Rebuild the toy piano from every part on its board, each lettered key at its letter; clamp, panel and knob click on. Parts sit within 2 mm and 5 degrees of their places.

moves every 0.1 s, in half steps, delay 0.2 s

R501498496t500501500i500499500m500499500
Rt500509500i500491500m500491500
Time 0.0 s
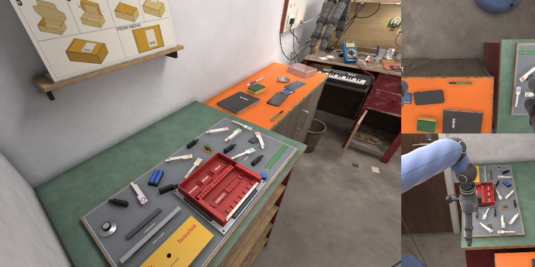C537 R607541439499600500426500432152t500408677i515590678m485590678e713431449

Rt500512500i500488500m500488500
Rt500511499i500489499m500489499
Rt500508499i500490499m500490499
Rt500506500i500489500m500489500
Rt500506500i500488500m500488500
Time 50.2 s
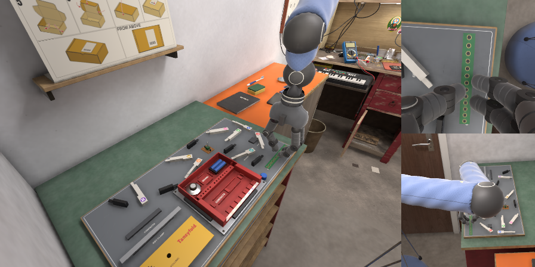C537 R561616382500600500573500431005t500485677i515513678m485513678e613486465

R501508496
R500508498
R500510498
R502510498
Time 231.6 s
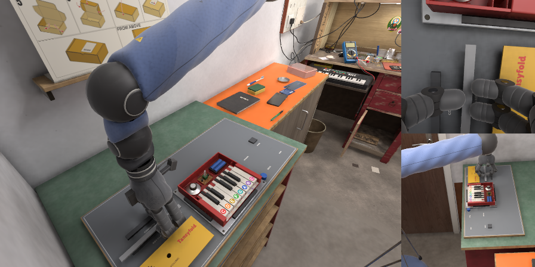C537 R468619321506600494573491432005t500485658i515513660m485513660e540493391

R569476557
R581490567500500500500e549488588
R588498575e557490591
R590498575
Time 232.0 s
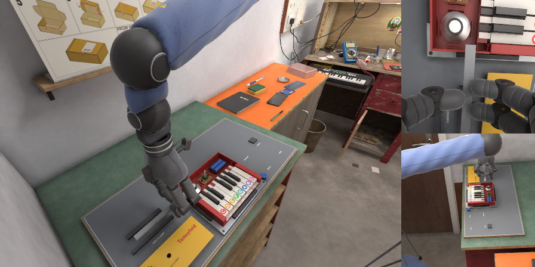C537 R478611330506600494573492432005t500485658i515513660m485513660e547488405

R589498573
R581496567
R569504557
R553510542500500500500
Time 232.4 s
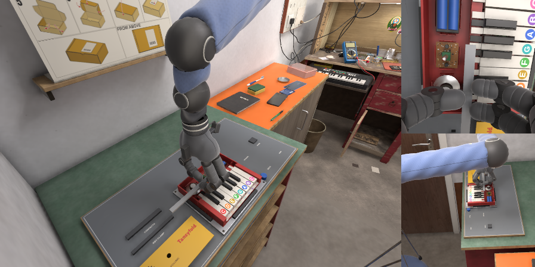C537 R497610346505600494573492432005t500485658i515513660m485513660e561485425

R536512527e525504529
R518508513500500498500e512502512
R506504503
R504506499
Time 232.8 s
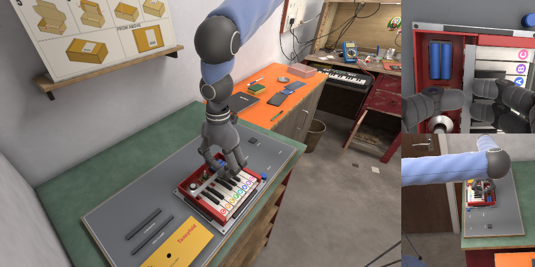C537 R509612356504600494573493432005t500485658i515513660m485513660e570486436

hold
hold
hold
hold
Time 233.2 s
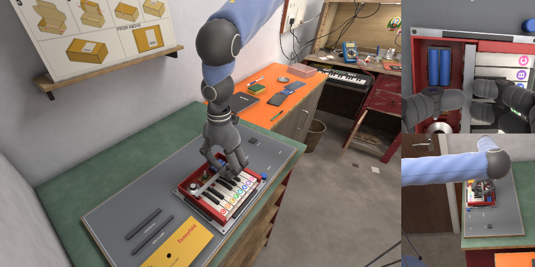C537 R509614357505600494573492432005t500485658i515513660m485513660e571486436

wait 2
R502500498502500502500
R502502500506500503500
R502502500506500503500
R502502498
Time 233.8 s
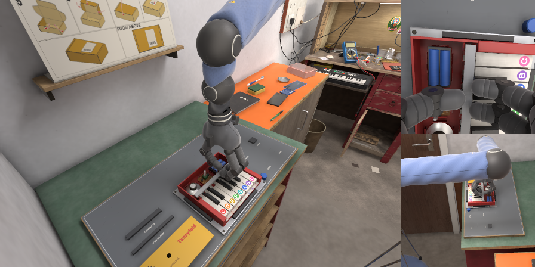C537 R509614357505600495573493432005t500485658i515513660m485513660e571486436

R502504498
R502506498
R501506496
R501504496
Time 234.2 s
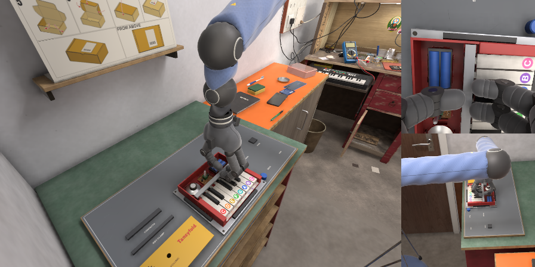C537 R509615357504600497573495432005t500485658i515513660m485513660e570487436

hold
hold
R502500498
Rt500503499i500497499m500497499
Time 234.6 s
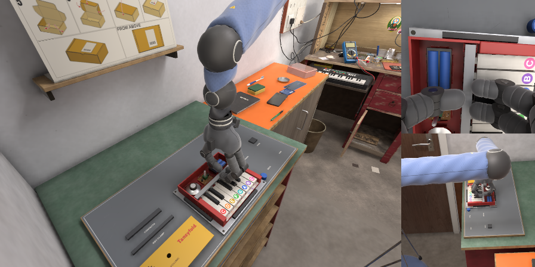C537 R509616357504600497573495432005t500485658i515513660m485513660e570488436

R502498498t500501500i500499500m500499500
R500496498t500499500i500501500m500501500
R500496498t500498500i500503500m500503500
R500494498t500496500i500504500m500504500
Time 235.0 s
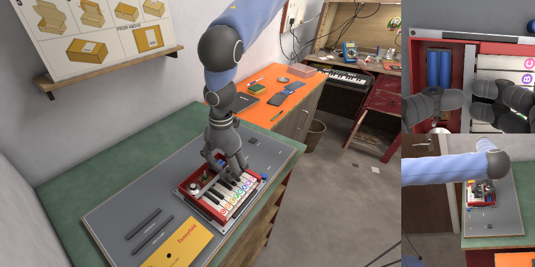C537 R509616357504600497573495432005t500485658i515512660m485512660e570488436

R503486496t500490500i500510500m500510500
R503478496t500484500i500517500m500517500
R505468493t500481506i500523510m500523510
R506462489502500500500t500479515i500521516m500521516
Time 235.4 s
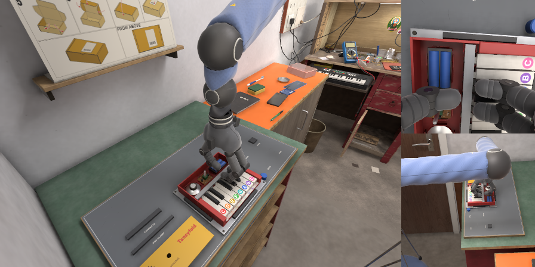C537 R509615357504600496573495432020t500477659i515520660m485520660e570487436

R509470485t500476516i500525515m500525515
R509484481502500502500
R512494478i500510503m500510503
R514496476502500502500
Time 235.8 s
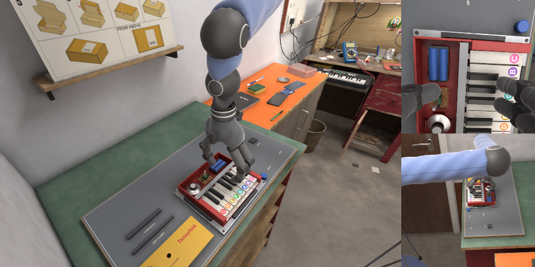C537 R511609355503600497573496432078t500449674i515550677m485550677e570484436

R514498476e490498490
R514498476502500500500t500499500e490498488
R515498474502500502500e492500488
R517500475502500502500
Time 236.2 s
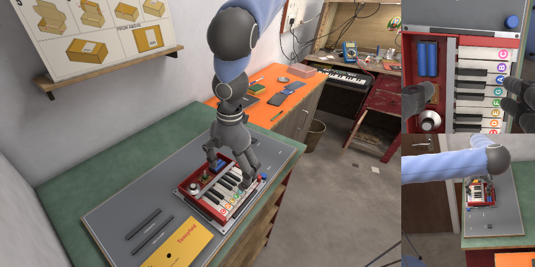C537 R513608351502600498573497432089t500444676i515556678m485556678e569483434

R512492478502500502500
R512498480
R511504484502500500500
R508508487
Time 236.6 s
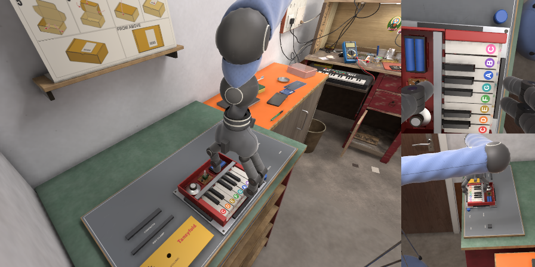C537 R516608346500600500573500432090t500443677i515556678m485556678e567483432

R506508491
R503506494
hold
hold
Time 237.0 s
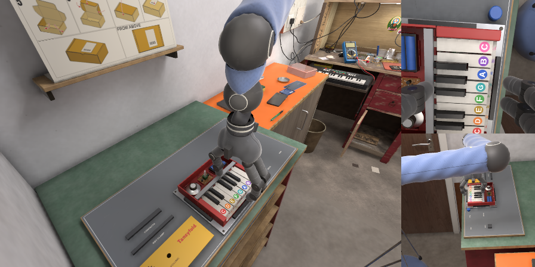C537 R517610344500600500573500432090t500443677i515556678m485556678e566484430

R500498498
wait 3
R503500496
R503504496
R500506498
R500508498
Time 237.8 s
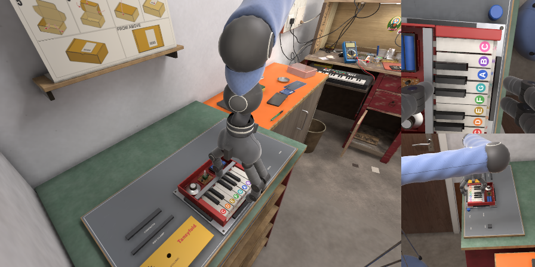C537 R517611344500600500573500432090t500443677i515556678m485556678e565484430

R500512498
R502516498t500499500
R502518498
R502522498
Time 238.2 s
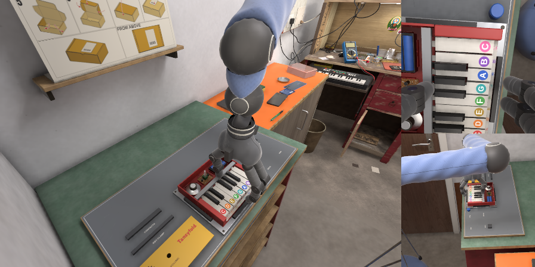C537 R517612344499600501573501432090t500443676i515556678m485556678e565485430

R502526498
R500498498500500500500t500498501
hold
Rt500499501
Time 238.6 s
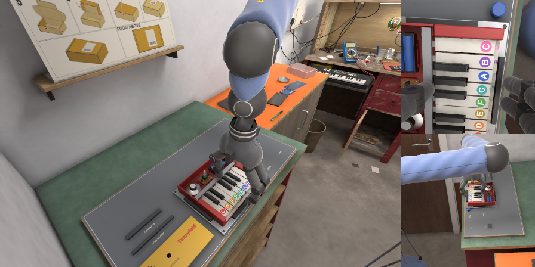C537 R517613344497600503573504431089t500444675i515556678m485556678e565486429

hold
Rt500501500
hold
R502496498
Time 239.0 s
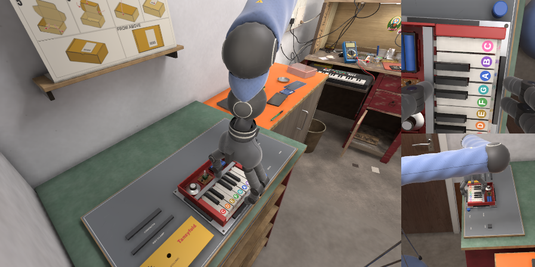C537 R517613344497600503573504431091t500442677i515556678m485556678e565485430

R500484498
R500470498
R501462496
R503464496
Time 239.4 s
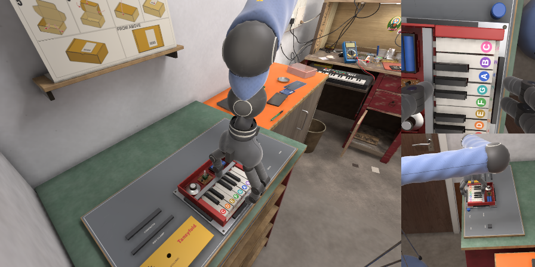C537 R517612344497600502573504431091t500442677i515556678m485556678e565485430

R502476498
hold
hold
hold
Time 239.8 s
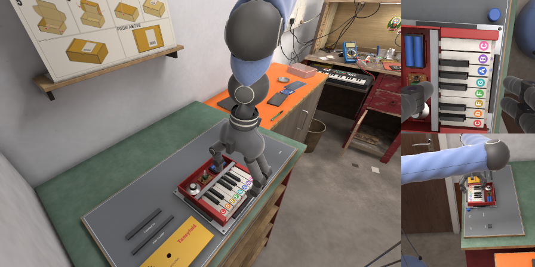C537 R517605344497600502573504431091t500442677i515556678m485556678e566481431

R494498489
R483498479
R468498462500500498500e470500464
R453498445e456476439
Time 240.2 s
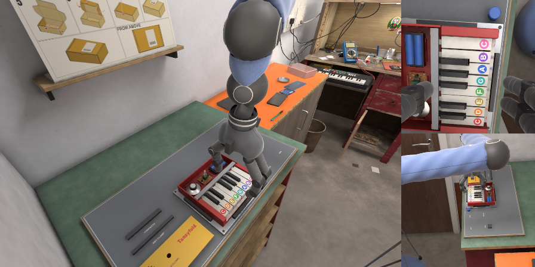C537 R516605343497600502573503431091t500442677i515556678m485556678e566481430

R436498428e444466417
R426496416500500500500e439482408
R417496406498500500500e440502406
R415500406498498500500e442516402
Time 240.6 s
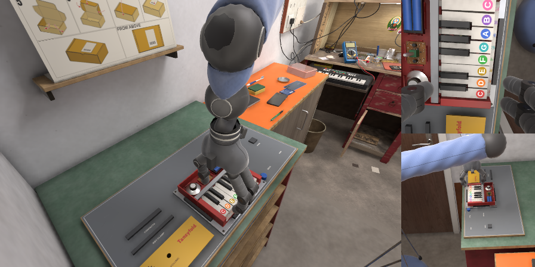C537 R504605331499600502573502431091t500442677i515556678m485556678e556477417

R413506405498498500500e445522397
R417512406e450526394
R427526418e458534405
R443536433500500502500e468540419
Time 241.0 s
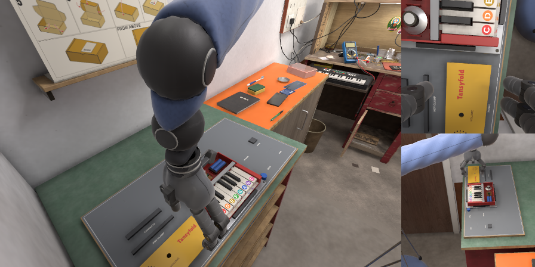C537 R486606311501600501573500432091t500442677i515556678m485556678e544478396

R463532455e479534446
R480524474e489526470
R490510490
R497506493
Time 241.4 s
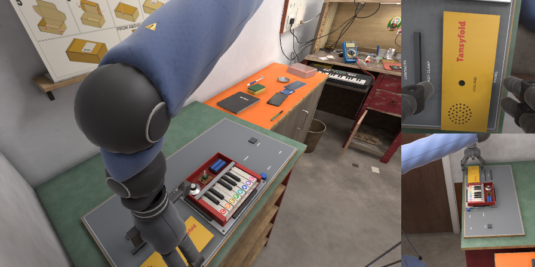C537 R475613299501600501573500432091t500442677i515556678m485556678e536485378

R499500496
R501500496500500500500
hold
hold
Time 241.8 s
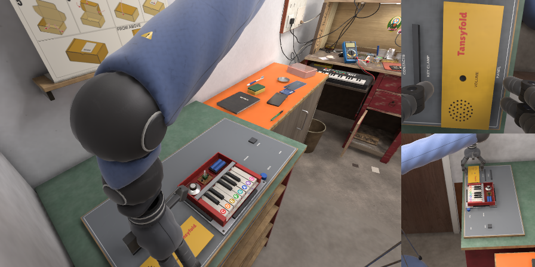C537 R474614298500600500573500432091t500442677i515556678m485556678e535486376

hold
R500502498
R500506498
R502512498
R502514498500502500500
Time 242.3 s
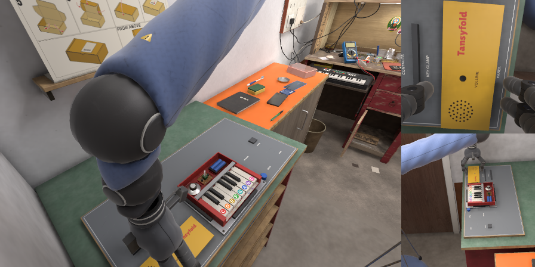C537 R473615298500600500573500432091t500442677i515556678m485556678e535486376

R502516498
R502514498
R500508498
R500504498500500502500
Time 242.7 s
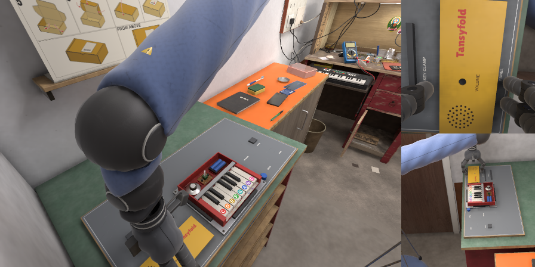C537 R474619298501600500573500431091t500442677i515556678m485556678e535489376

hold
hold
hold
Rt500505500i500495500m500495500
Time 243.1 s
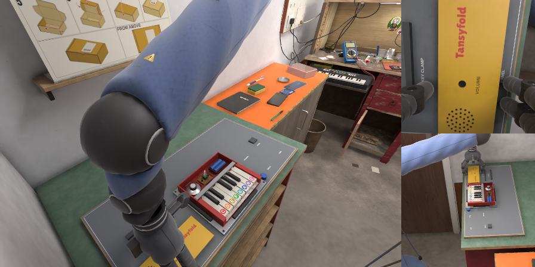C537 R474620298500600500573500431091t500442677i515556678m485556678e535490376

hold
Rt500505500i500495500m500495500
Rt500505500i500495500m500495500
Rt500505500i500495500m500495500
Rt500505498i500495498m500495498
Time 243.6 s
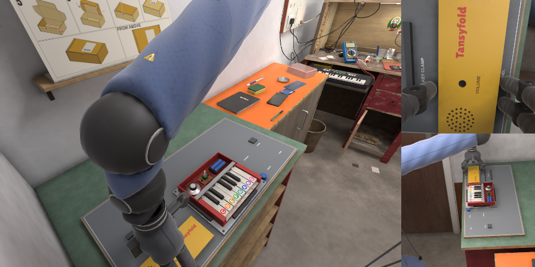C537 R474620298500600500573500431081t500447677i515551678m485551678e535490376

Rt500502500i500499500m500499500
Rt500505500i500497500m500497500
Rt500510500i500494500m500494500
Rt500510499i500492499m500492499
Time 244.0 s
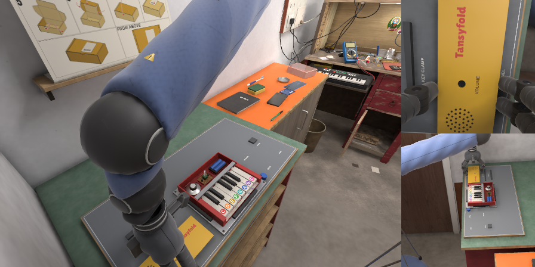C537 R474620298500600500573500431076t500450676i515548677m485548677e535490376

Rt500511499i500491500m500491500
hold
R502492498
R504482503i500491499m500491499
R509464516
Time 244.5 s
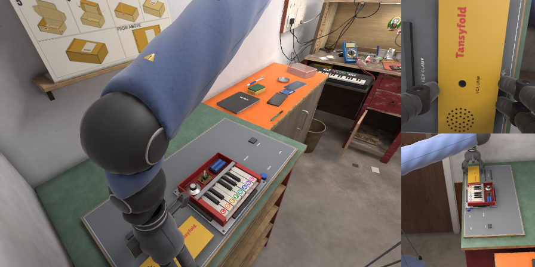C537 R474620298500600500573500431074t500451676i515548678m485548678e535490376

R516444533498500498500
R527440556497500495500
R537452580495500495500e534470583
R544470597495500493500e542476595
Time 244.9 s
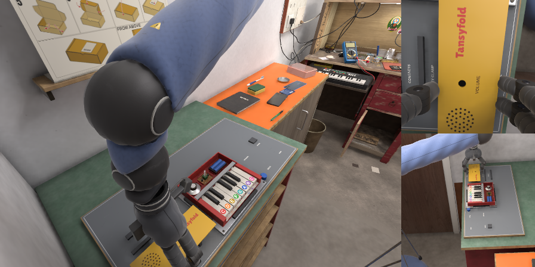C537 R476611303500600499573499431074t500451677i515548678m485548678e537486381

R547486610495500493500
R551496613495500493500
R553500615493500493500
R550498606495500493500e559498592
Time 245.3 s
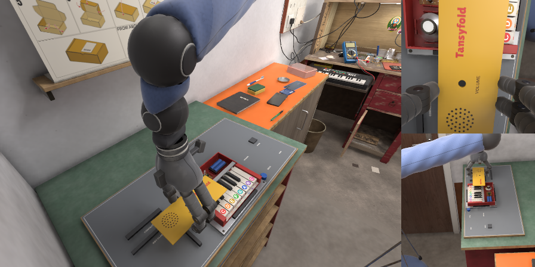C537 R485606325504600495573494432074t500451677i515548678m485548678e546480402

R544498593495500493500
R534498571
R523502551499500496500
R513504529
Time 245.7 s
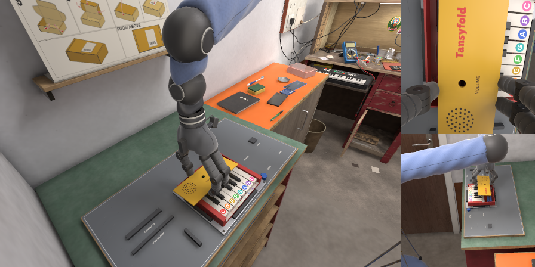C537 R495607346508599491572488432074t500451677i515548678m485548678e559480422

R506504511
hold
R500500498
hold
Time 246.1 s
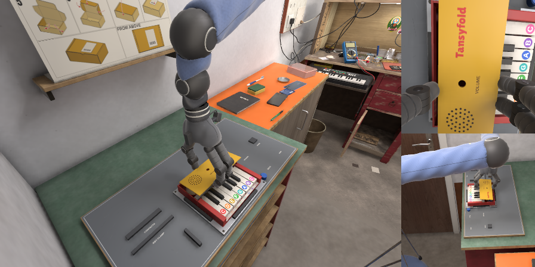C537 R498608352509599491572487432074t500451677i515548678m485548678e564481428

hold
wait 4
R500496498500500498500
R496496501
R493498505500500498500
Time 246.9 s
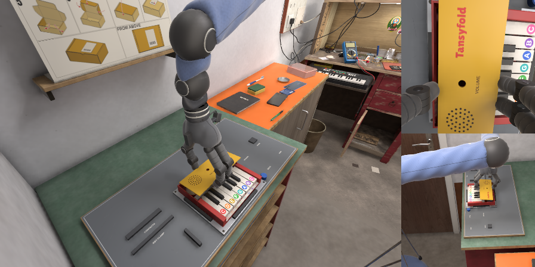C537 R497608352509599491572487432074t500451677i515548678m485548678e564481427

R493498505500500498500
R493498505500500498500
R493500503500500498500
R498504500
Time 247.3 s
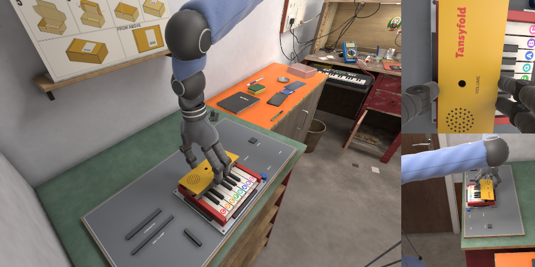C537 R496608353511599491572486432074t500451677i515548678m485548678e563481427

R500508498
R500510498
R500510498
R502508498
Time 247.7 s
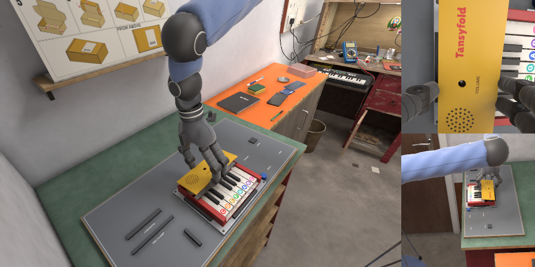C537 R495609354512599491572485432074t500451677i515548678m485548678e562482426

R502506498
R502504498
R501502496
hold
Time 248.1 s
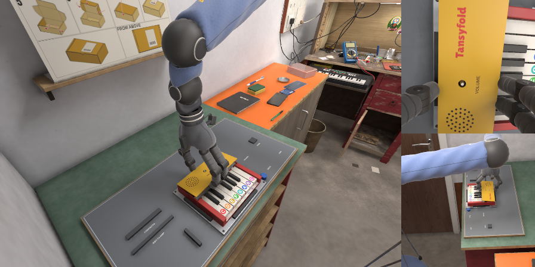C537 R495612354512599491572485432074t500451677i515548678m485548678e562483426

hold
R502498498
hold
hold
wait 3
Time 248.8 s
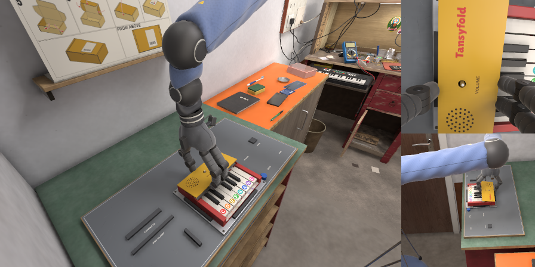C537 R495613354511599491572485432075t500450677i515548678m485548678e562484426

hold
Rt500505500i500496500m500496500
Rt500499500i500499500m500499500
Rt500499500i500502500m500502500
Rt500498500i500503500m500503500
Rt500497500i500504500m500504500
Rt500497500
Rt500497500
hold
R500494498i500501500m500501500e497494495
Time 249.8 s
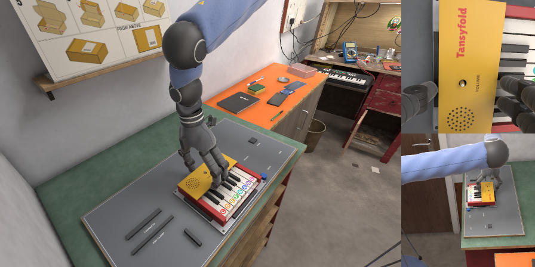C537 R495613354512599491572485432083t500447677i515552678m485552678e562484426

R500488498
R501482496
R503478496
R511480496502500502500
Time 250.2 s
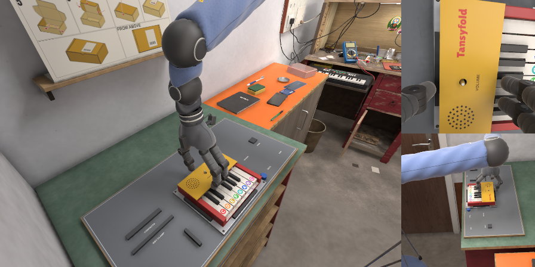C537 R495611354512599491572485432085t500445677i515552678m485553678e562482425

R524488492503500505500
R543496487507500507500
R562498483510500512500
R566498481510500512500
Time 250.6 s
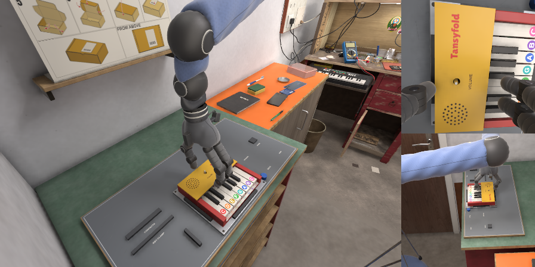C537 R498609353509599492572488432085t500445677i515553678m485553678e563480427

R556498484508500510500
R534500490507500507500e506494503
R516502493
R505500497
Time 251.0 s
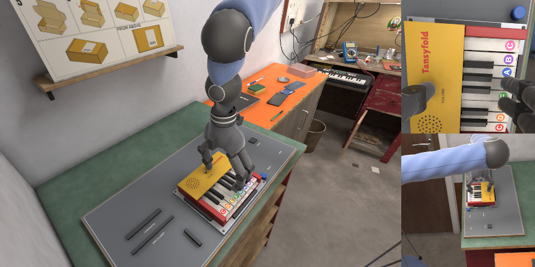C537 R510609350501600499573499431085t500445677i515553678m485553678e566479430

hold
hold
hold
hold
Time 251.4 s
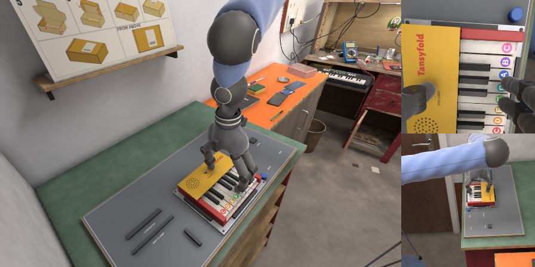C537 R511609350500600500573500431085t500445677i515553678m485553678e567478430

R501500496
R501504496
R502508498
R502508498
R502512498
R502516498
